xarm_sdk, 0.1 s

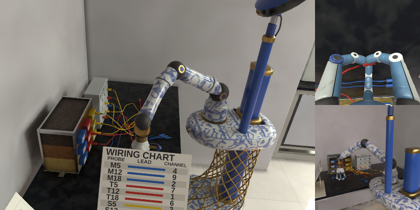R 537 280 29, 2 -2 -100, 77 63 0, 8, tips 0 -11 130, 9 -1 129, -12 11 132. Base. Camera 677 1334 990, -17 -85 -50, -99 15 7
arm.set_servo_cartesian([536.6, 280.1, 29.3, 179.8, 1.7, 129.4])
arm.set_gripper_position(50)
arm.move_thumb(0.0, -11.3, 130.2)
arm.move_index(9.3, -0.7, 129.0)
arm.move_middle(-11.8, 10.6, 132.1)
base.move(0.0, 0.0, 0.0)

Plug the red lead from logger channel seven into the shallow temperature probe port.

arm.set_servo_cartesian([535.8, 293.7, 30.0, 179.6, 1.7, 129.3])
arm.set_gripper_position(0)
arm.move_thumb(0.0, -6.6, 127.3)
arm.move_index(2.9, 1.5, 125.9)
arm.move_middle(-1.6, 0.8, 124.2)
